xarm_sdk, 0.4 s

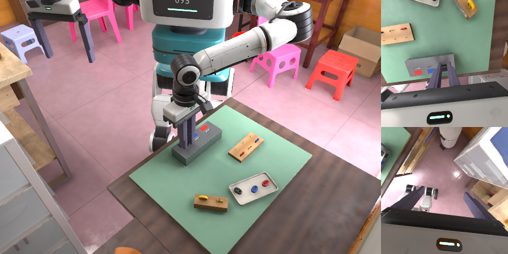R 390 -297 270, 0 0 -100, 0 -100 0, 128. L 499 83 77, 0 0 -100, 84 -54 0, 18. Base. Camera 1078 211 728, -70 -14 -70, -19 98 0
right.set_servo_cartesian([390.2, -296.6, 269.8, 180.0, 0.0, -0.1])
right.set_gripper_position(850)
left.set_servo_cartesian([499.5, 83.4, 77.4, -179.9, 0.0, 57.1])
left.set_gripper_position(118)
base.move(0.0, 0.0, 0.0)

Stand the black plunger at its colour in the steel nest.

left.set_servo_cartesian([499.4, 83.5, 75.0, -179.9, 0.0, 57.1])
left.set_gripper_position(65)
